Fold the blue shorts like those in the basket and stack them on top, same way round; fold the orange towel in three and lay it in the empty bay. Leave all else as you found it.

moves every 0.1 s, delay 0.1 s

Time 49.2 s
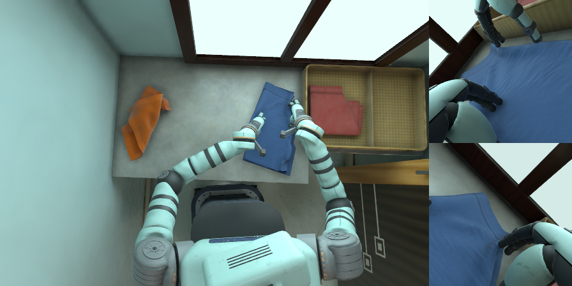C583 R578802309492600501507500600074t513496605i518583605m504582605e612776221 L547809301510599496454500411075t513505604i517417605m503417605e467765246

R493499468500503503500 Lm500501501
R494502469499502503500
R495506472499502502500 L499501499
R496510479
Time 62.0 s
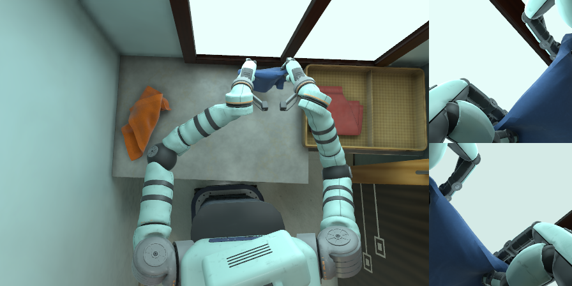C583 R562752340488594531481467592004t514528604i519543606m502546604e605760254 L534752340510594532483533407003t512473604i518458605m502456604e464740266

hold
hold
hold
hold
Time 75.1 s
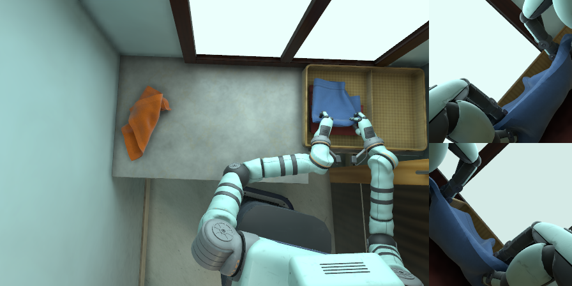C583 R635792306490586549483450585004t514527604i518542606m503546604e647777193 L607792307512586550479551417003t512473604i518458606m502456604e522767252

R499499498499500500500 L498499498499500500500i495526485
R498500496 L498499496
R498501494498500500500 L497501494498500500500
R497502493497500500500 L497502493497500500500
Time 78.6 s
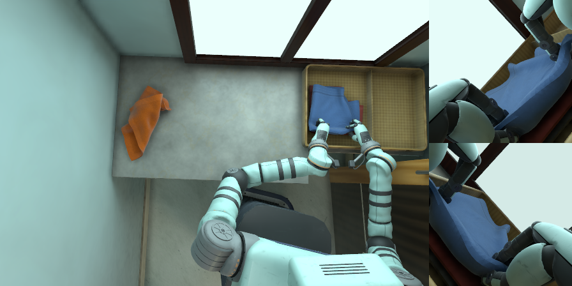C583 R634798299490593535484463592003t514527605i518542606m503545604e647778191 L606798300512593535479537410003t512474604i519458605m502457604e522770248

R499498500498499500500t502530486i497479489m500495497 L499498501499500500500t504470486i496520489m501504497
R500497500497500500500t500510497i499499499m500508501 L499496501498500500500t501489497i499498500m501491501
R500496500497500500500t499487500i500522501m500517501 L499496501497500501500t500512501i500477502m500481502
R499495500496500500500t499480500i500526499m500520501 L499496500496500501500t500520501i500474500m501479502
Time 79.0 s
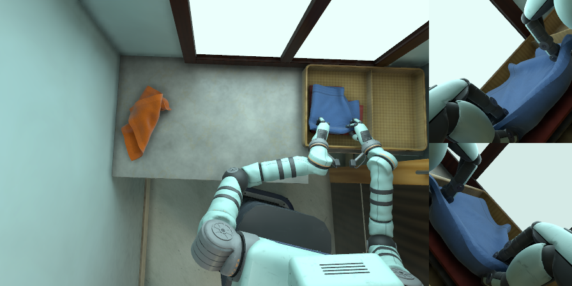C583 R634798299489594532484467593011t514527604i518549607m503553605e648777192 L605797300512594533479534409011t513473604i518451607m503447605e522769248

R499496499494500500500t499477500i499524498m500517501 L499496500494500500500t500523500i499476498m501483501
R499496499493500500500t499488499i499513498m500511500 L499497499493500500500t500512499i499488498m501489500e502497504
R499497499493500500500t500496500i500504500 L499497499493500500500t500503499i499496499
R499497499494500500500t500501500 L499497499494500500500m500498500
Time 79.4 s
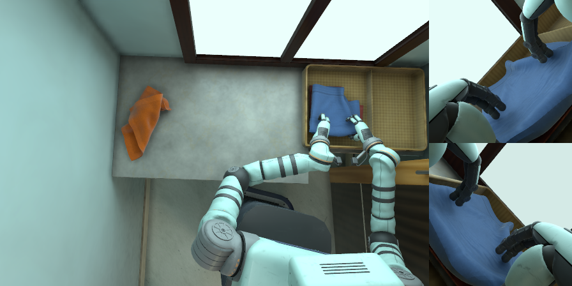C583 R634797299489597522484477596051t513507604i518571605m503570605e649776196 L605797300511597522479524405051t512493604i518429605m504429605e523769249

R499497499493500500500 L499497498494500500500
R499497498493500500500t500501500 L499496498493500500500
R499496497494500500500 L499496498494500500500
R499496497495500500500 L499496497495500500500
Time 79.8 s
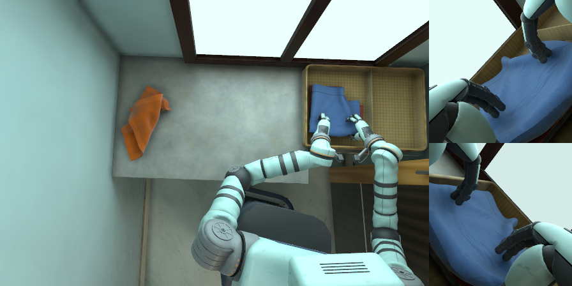C583 R634796298489599513484485598050t513508604i518571606m503571605e650775199 L605796299511598514479516404050t512492604i517429605m504429606e524768249

R499495496496500500500 L499495496496500500500
R499494496496500500500 L498494496496500500500
R499492496496500500500 L498493495497500500500
R498491495 L499492495497500501500
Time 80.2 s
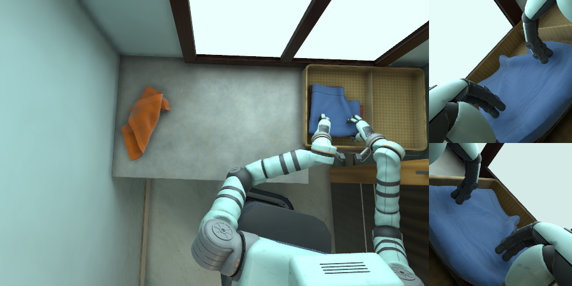C583 R634794296489599507484491598050t513508604i518571606m503571605e651774201 L605794297511599508479510403050t512492604i517429605m504429606e525768248

R499489495499500500500 L499489496
R499487496 L499487496
R499485497 L499486496
R499485498 L499485498e502497503
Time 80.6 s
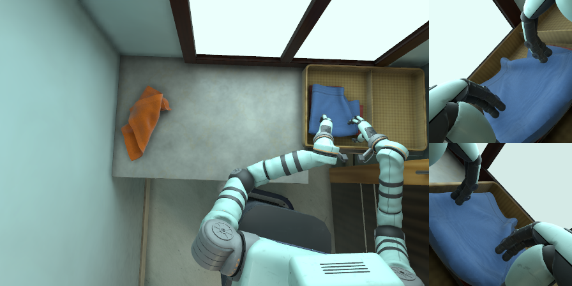C583 R634789295489599506484492598050t513508604i518571606m503571605e653773202 L605789296511599506479508403050t512492604i517429605m504429606e527768247

R499484499 L499484499e500494508
R499484500 L499484499e499493511
R499486499 L499487499e499493511
R499490499 L499490500e499495509
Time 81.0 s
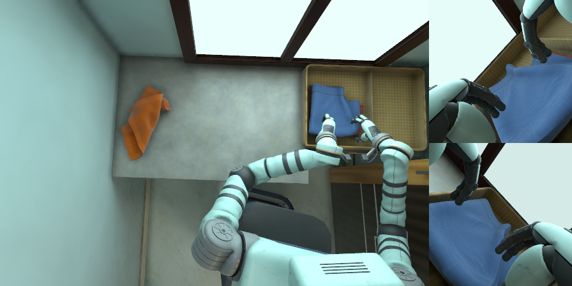C583 R634783295489599506484492598050t513508604i518571606m503571605e654771203 L605783296510599506479509403050t512492604i517429605m504429606e527766251

R499494499 Le500496505
L499497499
hold
hold
B500501501
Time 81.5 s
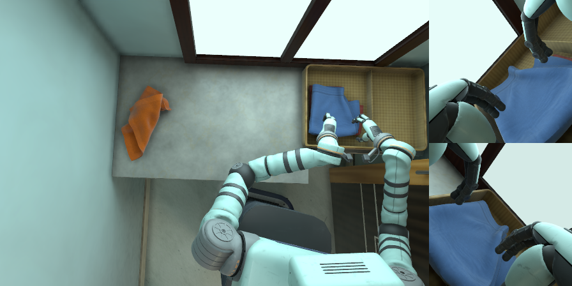C583 R634782295489599506484492598050t513508604i518571606m503571605e654771204 L605782296510599506479508403050t512492604i517429605m504429606e527765252

R499498500 B500508509
B500520524
B499534541
B498545554
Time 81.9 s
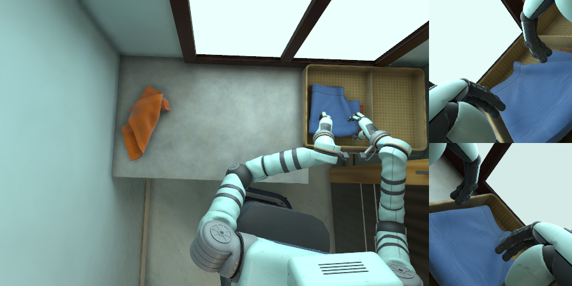C583 R624783299487599505479492598050t513508604i518571606m503571605e644771213 L595782299509599507483508402050t512492604i517429605m504429606e513765251

B497551562
B497553565
B497551563
B498545554
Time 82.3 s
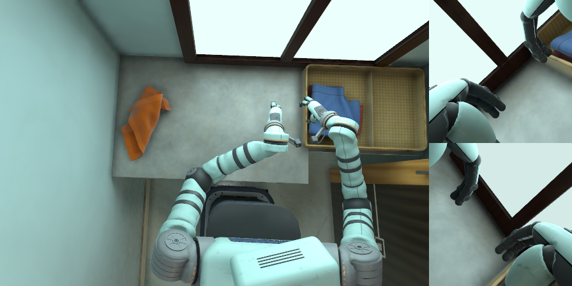C583 R570782314488599503459493591050t513508604i518571606m503571605e614771231 L542782308509599509505508400050t512492604i517429605m504429606e479765245

B498535542
B499521526
hold
hold
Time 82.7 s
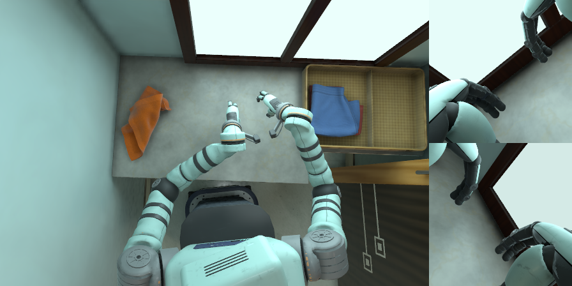C583 R548782316488599502452493587050t513508604i518571606m503571605e600771238 L520782307508599510513508401050t512492604i517429605m504429606e463765239

hold
hold
hold
hold
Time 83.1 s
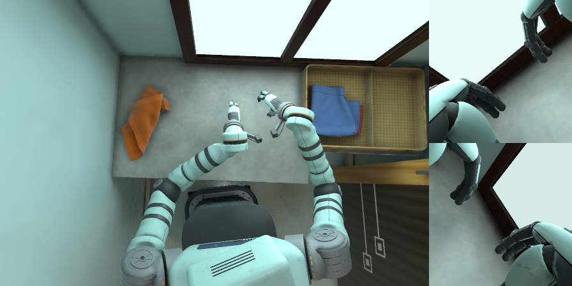C583 R550782316487599502452492587050t513508604i518571606m503571605e600771238 L523782308507599509513508401050t512492604i517429605m504429606e464765240

hold
hold
hold
L497498501
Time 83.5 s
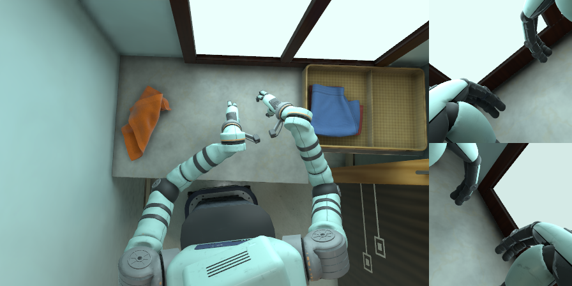C583 R550782316487599502452492587050t513508604i518571606m503571605e600771238 L522782307508599509513508401050t512492604i517429605m504429606e464765240

L486496507499500500500e497500500
R498498499 L469494515497501501500e494502498
L450493523496502502500e490503497
L432493527496502502500e487505496
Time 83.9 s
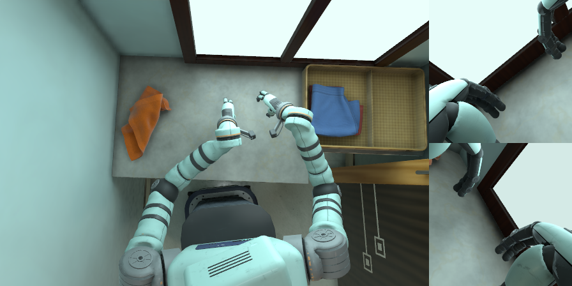C583 R550782316487599502452492587050t513508604i518571606m503571605e600771238 L510780314506600505511504401050t512492604i517429605m504429606e461766239

L418495525496503502500e484506494
L409499519497503503500e483506493
L406502512499502503500e483505492
L412504504500501503500e485505492
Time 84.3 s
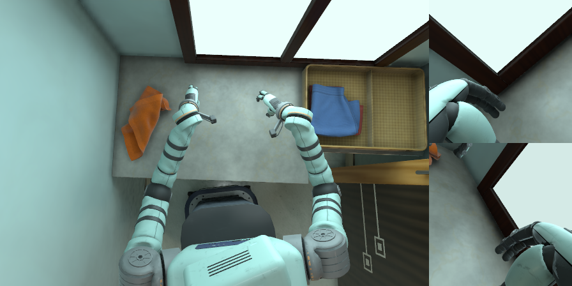C583 R550782316487599502452492587050t513508604i518571606m503571605e600771238 L477780322504600500507500400050t512492604i517429605m504429606e454769235

L427504497500501504500e488504493
L450503495e492503495
L474502496500500502500e496501498
hold
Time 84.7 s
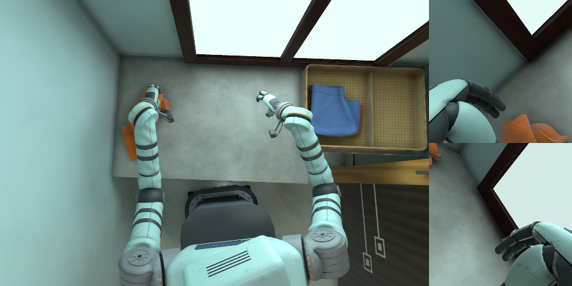C583 R549782316487599502452492587050t513508604i518571606m503571605e600771238 L449782322501600500506500400050t512492604i517429605m504429606e450770233

L499498499
hold
hold
R490498499499501501500t500505500i500495500m500495500 L500497499
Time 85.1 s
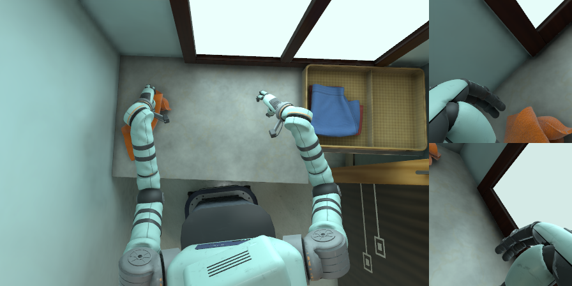C583 R549782316487599501452492587050t513508604i518571606m503571605e600771238 L448782322500600500506500400050t512492604i517429605m504429606e450770233

R480498499499502502500i500490500m500490500 L501496499e493498501
R469499499498504504500t500505500i500496500m500495500 L500495499e490498502
R459500499497504505500t500504500i500495500m500495500 L500494499e491497502
R456499499496505505500t500504500 L500493499e492497503
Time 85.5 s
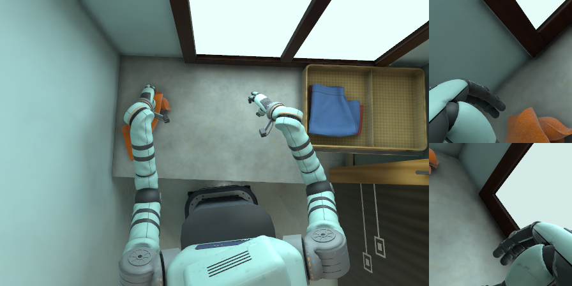C583 R534783316481598498457493590036t513514604i518563606m503563605e591772240 L449780322500600500506500400050t512492604i517429605m504429606e447770233

R456499499496505506500t500504500 L500492499e493497502
R457501500497505506500i500497500e476498509 L500493499e493497502
R458501500497505506500t501510498i500492498m500496499e484494513 L501493499e492497502
R458502500496506506500t500502500i500498500m500499500e488491516 L501493498500500501500e492497502
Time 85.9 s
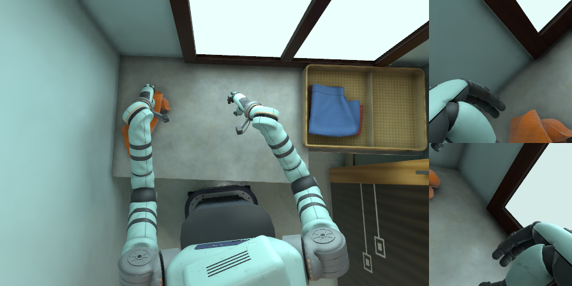C583 R517783316474596495464495593027t513519604i518558605m503560605e581771244 L449778322500600500506500400050t512492604i517429605m504429606e444768234

R457502501496506507500t500499500i500502500e488489518 L500493498e492497502
R457502502496506507500e489486520 L500492499e492496502
R458503501496506507500e490483522 L500492499e493496502
R458503502496506508500i500501500e489481522 L501492498
